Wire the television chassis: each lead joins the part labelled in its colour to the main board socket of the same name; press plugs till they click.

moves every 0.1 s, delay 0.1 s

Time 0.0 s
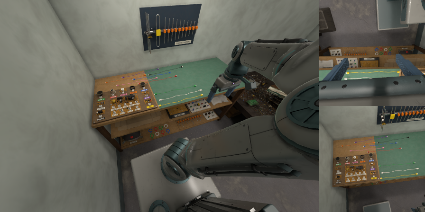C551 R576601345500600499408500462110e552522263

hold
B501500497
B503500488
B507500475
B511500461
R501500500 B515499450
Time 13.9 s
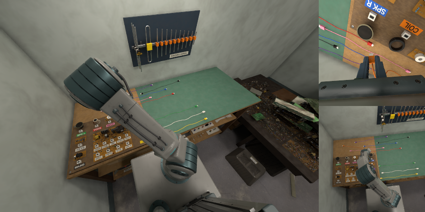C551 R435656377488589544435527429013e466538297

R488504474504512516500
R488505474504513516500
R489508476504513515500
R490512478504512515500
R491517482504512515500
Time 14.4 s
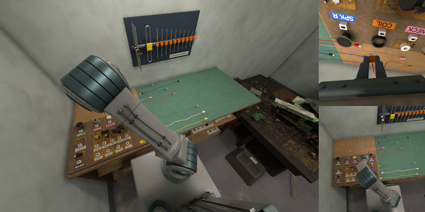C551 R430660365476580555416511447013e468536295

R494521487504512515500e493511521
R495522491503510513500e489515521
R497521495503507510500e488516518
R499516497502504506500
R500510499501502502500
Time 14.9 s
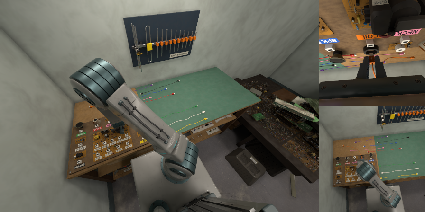C551 R428669360470572563408496461013e463543303

R500504500
hold
hold
hold
R500502502500501499500
R499504503500501498500
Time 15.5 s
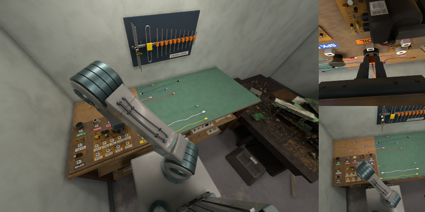C551 R428671361471572563408497462013e462544304

R499505502
R500504500
R501505500
R500506500
R500506500
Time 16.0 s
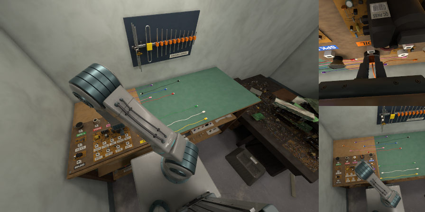C551 R428673361472572564408498462013e460546304

R500506500
R501507500499500500500
R501510500
R500512500498500499500
R500512500498500498500
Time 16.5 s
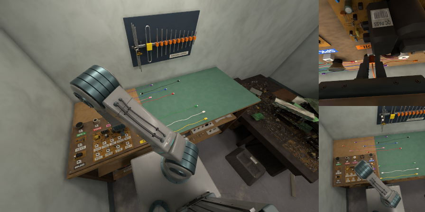C551 R427676362472572564407497462013e458549306

hold
hold
R500504500498500499500
R500499500499500500500
hold
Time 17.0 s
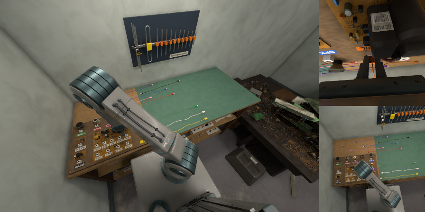C551 R428676361472572564407498462013e458548305

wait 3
R500498500
hold
hold
R500500500
R500503500500499500500
R500505500499499500500
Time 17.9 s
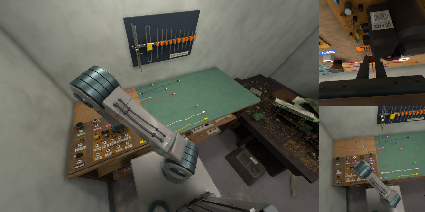C551 R427676361472572564407498462013e458548306

R500507500
R500508500
R500507499
R500504499
R500500499499500499510
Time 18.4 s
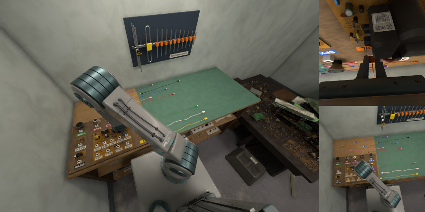C551 R427676362472571564408498462013e458549306

R500499499500500500500
hold
R501500500
R501499500
R502495497
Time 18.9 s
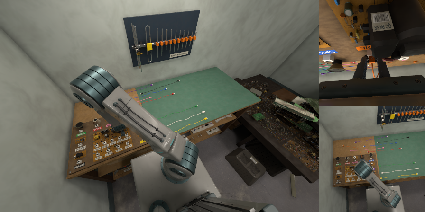C551 R428676361472571564408498462023e458548305

R502489493
R501477491
R497466492
R487460500
R477462509
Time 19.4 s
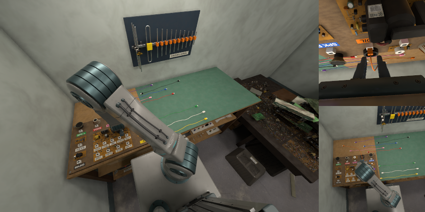C551 R427665358472571564408498462023e465539297

R466471519
R461481524499500501500
R461490525498502503500
R466495522496504506515
R475498516493506510500
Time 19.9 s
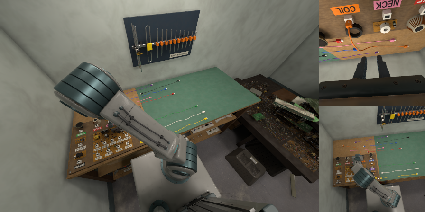C551 R410654368471572563407495463028e461541292

R483499512491508513515
R487499510490509514500
R487499508489509514515
R487499508489509514500
R488499509489510514507
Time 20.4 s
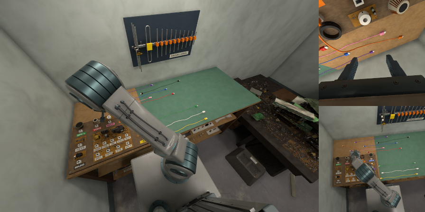C551 R401654374463575555407467482068e464542304

R488499509488510514500
R487499508488509513500
R488499508488509513500
R488500508488509513500
R488500509487510513500
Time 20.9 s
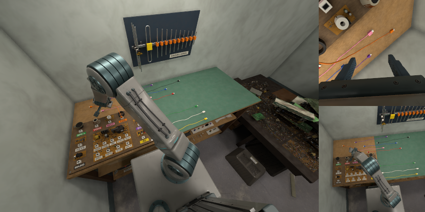C551 R395654377455576547415447504075e470544317

R488500509486510512500
R487499508486510512500
R487500508487509511500
R488500508487509511500
R487500508486509511500
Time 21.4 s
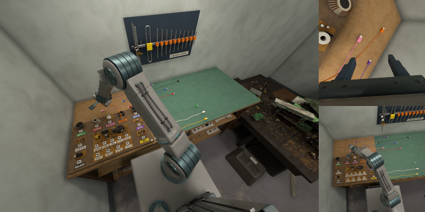C551 R388654382447576538430436532075e473548327

R488500508485510511500
R488500509485510510500
R487500508486509510500
R487500507486509510500
R488501509485509510500
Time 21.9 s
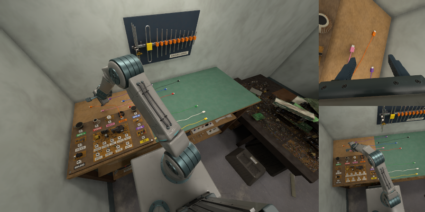C551 R382654386439574528450437559075e473553333

R488501508484509509500
R487502508484509509500
R487503507484509509500
R489503509484509509500
R489504508484509508500
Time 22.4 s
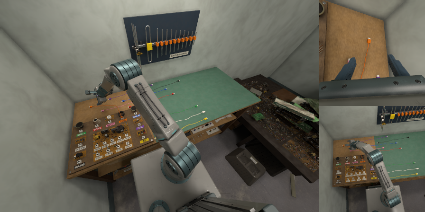C551 R376656389432571518470450581075e469560336

R489505507484509508500
R489507507484508507500
R490508507483508507500
R490509506483508507500
R490510505483508507500
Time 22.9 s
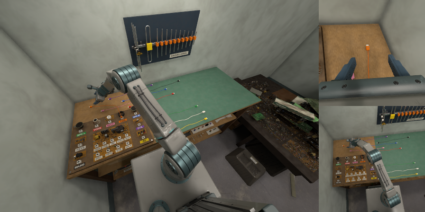C551 R370659393426566509489474596075e467569341

R491511505483508506500
R491512504485507505500
R492512503488505505500
R494510502493503503500
R496508501496502502500
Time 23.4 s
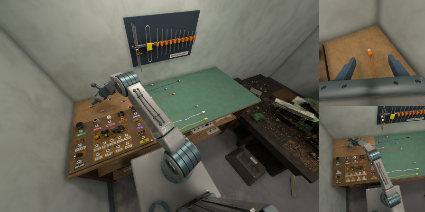C551 R366665395420560502501499600075e465579345

hold
hold
hold
hold
hold
R495505499500499499481
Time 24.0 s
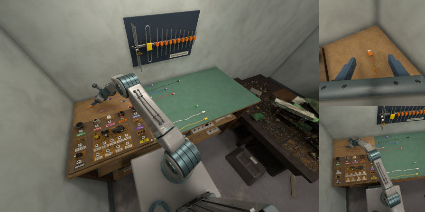C551 R365666395420560502503500600075e465580345

R488511499500499499462
R479519497501499498500
R475523497501499498491
R473524496
R476524497500499499500
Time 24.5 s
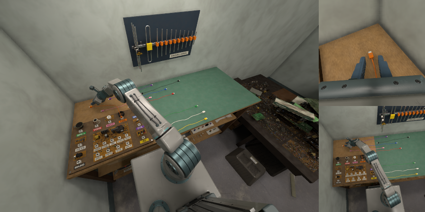C551 R357674394422562501501499600028e457593343

R482520498
R488516499
R493512501
R496508500
R498504500
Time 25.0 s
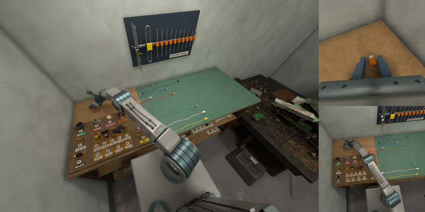C551 R349683393422562500500500600028e453605341

hold
R500500500500500499500
R500499500500500499472
hold
hold
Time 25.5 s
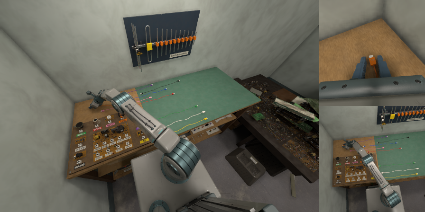C551 R349683393422563500500500600013e453605341

hold
R501499500
R501496500
R500492501
R500487500
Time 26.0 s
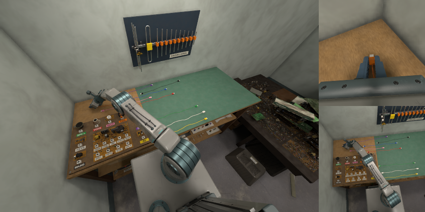C551 R349682393422563500500500600013e453604341

R500485500
R500485500
R501489500
R500493500
hold
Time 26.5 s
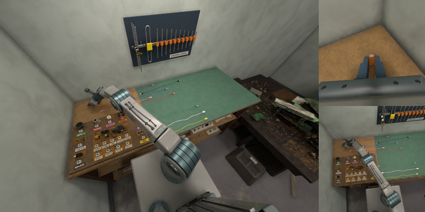C551 R349676393422563500500500600013e453599340

hold
hold
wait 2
R501501500
hold
hold
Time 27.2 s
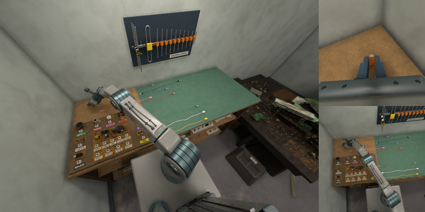C551 R349676393422563500500500600013e453599340

hold
R502498497503499499500
R504495495505498497500
R506489490509497493500
R509486487513496490500
R511483483515495489500
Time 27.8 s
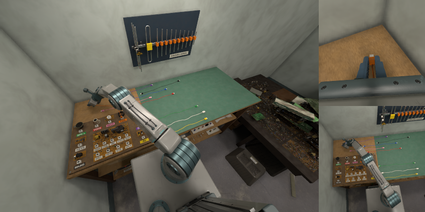C551 R351673390427569505496488599013e452589336

R513482482515494488500
R513482482515494487500
R512482481515493487500
R513482481515493487500
R514482481515492487500
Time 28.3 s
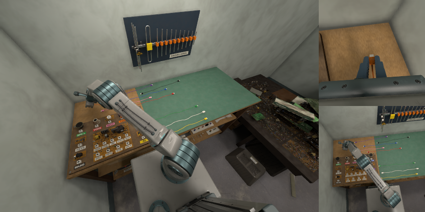C551 R357665382440578516481467592013e449571321

R514483480514492487500
R515484479514492486500
R516486477513491486500
R517487476513490486500
R518489475513490487500
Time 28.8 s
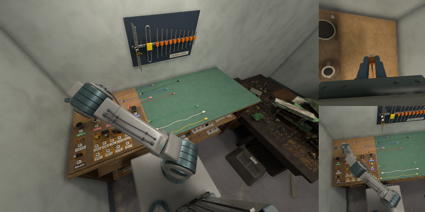C551 R366656371457585529456452576013e447561301

R518491475513490487500
R518493473512489487500
R519495473511489486500
R521497472511489486500
R521499471511488486500
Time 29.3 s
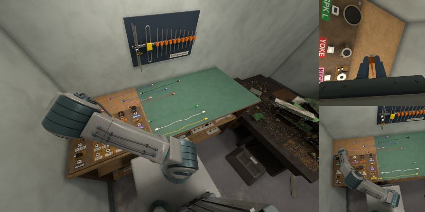C551 R374652359468586539435450557013e447555281

R521500470511487487500
R522500470510487487500
R523500469509487487500
R523500468509487487500
R523501468509486487500
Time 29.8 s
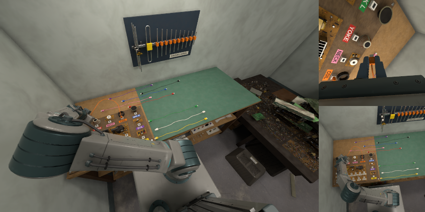C551 R386652344477584548414459531013e451551263

R523501467508486487500
R524501467508485488500
R525501466508485488500
R525503465507484489500
R525506465507484489500
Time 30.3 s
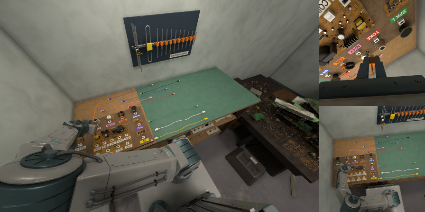C551 R398652327481581555403476502013e459549245

R524512467507483490500
R522517469507483490500
R517525475506484491500
R513530482505485493500
R508530489503487495500
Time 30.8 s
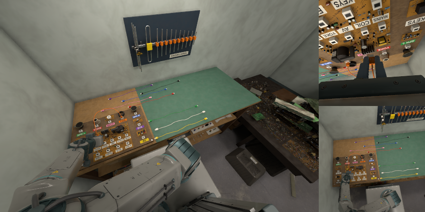C551 R408660313477578558404493472013e464554231

R505526493502490496500
R503519497501495498500
R501512499501498499500
hold
R500501500
